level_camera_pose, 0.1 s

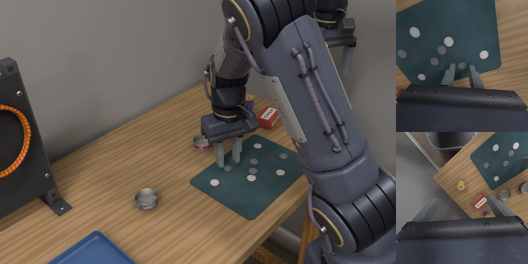R 265 427 833, 0 100 0, -97 0 -23, 110. L 45 575 714, 0 100 0, -92 0 -39, 30. Camera 609, -2 57 82, 100 4 0
R566607458500600500403500477110 L511644429500600500408500461030

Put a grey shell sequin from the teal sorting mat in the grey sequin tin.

L511646429500600500408500461030
